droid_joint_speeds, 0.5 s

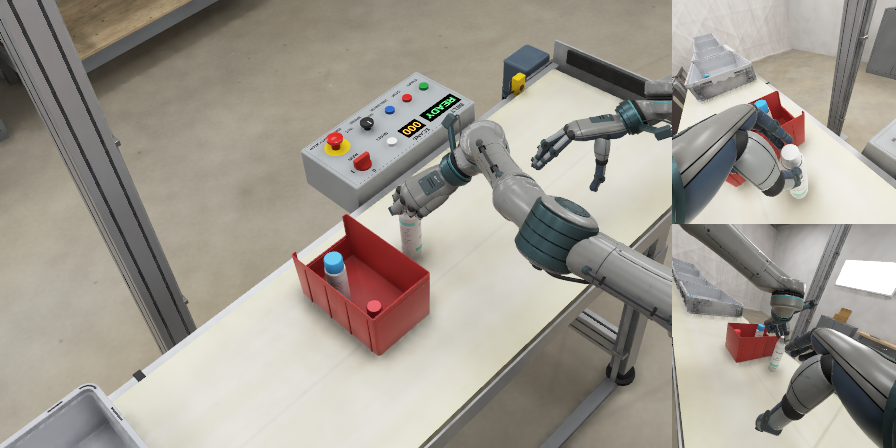R joints 143 58 27 127 56 2 -108, 499 -65 220, 10 52 -85, 82 44 37, 93, tips 15 -10 122, 21 103 119, 4 105 123, -13 105 119, -28 101 98. L joints 108 13 52 67 49 82 -62, 733 119 162, 44 -14 -88, -33 -94 -1, 35, tips 16 -17 122, 24 -66 123, 6 -68 122, -9 -28 65, -17 -31 55. Torso joints 763. Camera 10 927 1266, 53 -45 -72, -74 -67 -12

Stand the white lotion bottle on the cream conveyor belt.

[0.00, 0.00, 0.00, 0.00, 0.00, 0.00, 0.00, 0.00, 0.000, 0.000, 0.000, 0.000, 0.000, 0.000, 0.000, 0.000, 0.000, 0.000, 0.000, 0.000, 0.000, 0.000, 0.000, 0.23, 0.00, -0.11, 0.11, 0.08, 0.09, -0.56, 0.29, -0.002, 0.012, 0.000, 0.000, -0.027, 0.001, 0.000, -0.026, 0.000, 0.001, -0.003, 0.017, -0.001, -0.001, 0.020, 0.000]
